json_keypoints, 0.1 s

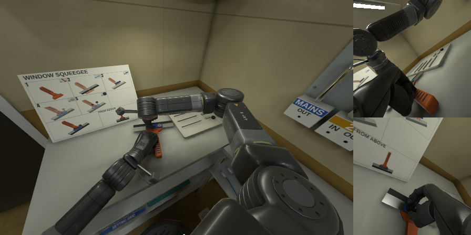R 541 -240 835, 0 0 -100, 86 -51 0, 14, tips 9 34 123, 25 62 125, 5 64 125, -10 43 56, -22 41 51. L 420 -218 832, 32 -53 -79, -40 67 -62, 0, tips 21 -44 80, 17 -49 125, 6 -44 74, -10 -40 66, -22 -39 60. Base. Head -39 36. Camera 123 -55 1300, 55 -50 -67, -62 -78 8
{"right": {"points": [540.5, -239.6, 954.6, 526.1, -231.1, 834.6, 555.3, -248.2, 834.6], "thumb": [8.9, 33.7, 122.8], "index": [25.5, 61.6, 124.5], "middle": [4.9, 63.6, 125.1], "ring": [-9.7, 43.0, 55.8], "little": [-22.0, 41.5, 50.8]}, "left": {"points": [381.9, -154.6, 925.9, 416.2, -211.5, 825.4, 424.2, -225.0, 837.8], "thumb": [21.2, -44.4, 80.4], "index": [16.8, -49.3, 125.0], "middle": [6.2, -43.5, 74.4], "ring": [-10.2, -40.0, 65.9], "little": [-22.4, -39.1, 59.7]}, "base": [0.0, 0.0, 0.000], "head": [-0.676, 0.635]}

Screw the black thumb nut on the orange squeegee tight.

{"right": {"points": [541.3, -239.8, 954.7, 532.6, -234.7, 834.7, 550.3, -244.8, 834.7], "thumb": [13.9, 44.7, 118.7], "index": [23.6, 56.0, 123.0], "middle": [4.9, 56.6, 122.6], "ring": [-9.8, 43.2, 55.6], "little": [-21.6, 41.5, 50.8]}, "left": {"points": [384.7, -155.9, 913.0, 418.1, -210.2, 810.9, 426.4, -223.9, 822.8], "thumb": [22.0, -43.7, 80.3], "index": [18.1, -38.9, 120.5], "middle": [6.2, -43.7, 74.9], "ring": [-10.2, -40.0, 65.8], "little": [-22.4, -39.1, 59.6]}, "base": [0.0, 0.1, 0.000]}
